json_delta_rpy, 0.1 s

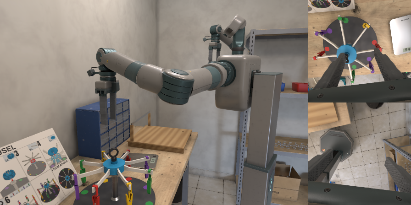R 337 -352 548, 0 0 -100, 0 -100 0, 128. L 353 678 331, 1 1 -100, 41 -91 0, 70. Base. Camera -336 1221 571, 62 -76 -19, -78 -63 0

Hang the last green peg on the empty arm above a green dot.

{"left": {"position": {"x": -0.4, "y": -0.4, "z": 0.3}}}
